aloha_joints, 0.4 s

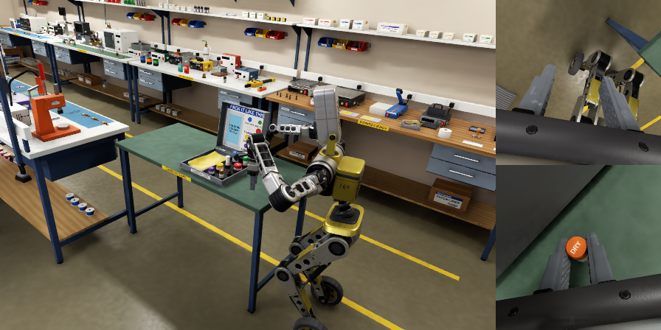R joints 84 57 -94 56 126 -53 -56, 614 -397 47, 50 43 -75, 66 -75 0, 20. L joints 146 79 -109 120 118 -115 61, 291 339 251, 0 0 -100, 26 -97 0, 51. Torso joints 317. Base. Camera -231 1607 1019, 36 -82 -44, -90 -42 5
[2.544, 1.374, -1.908, 2.093, 2.062, -2.008, 1.060, 0.46, 1.467, 0.999, -1.641, 0.982, 2.195, -0.923, -0.979, 0.18, 0.317, 0.000, 0.000, 0.000]

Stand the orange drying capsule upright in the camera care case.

[2.545, 1.375, -1.908, 2.094, 2.062, -2.009, 1.061, 0.46, 1.507, 1.111, -1.645, 1.149, 2.143, -0.920, -0.902, 0.09, 0.317, 0.000, 0.000, 0.000]
